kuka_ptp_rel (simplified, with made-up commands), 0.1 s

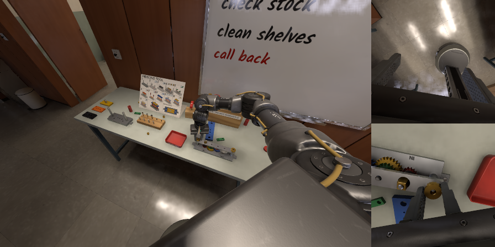R joints 69 42 -88 82 -75 -14 153, 528 -350 78, 0 0 -100, 42 91 0, 28. L joints -27 139 29 104 -70 39 135, 467 429 474, 0 0 -100, 0 -100 0, 110. Torso joints 899. Base. Head -28 46. Camera 121 -38 746, 61 -33 -72, -47 -88 0

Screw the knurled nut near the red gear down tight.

R: GRIP(39.4)
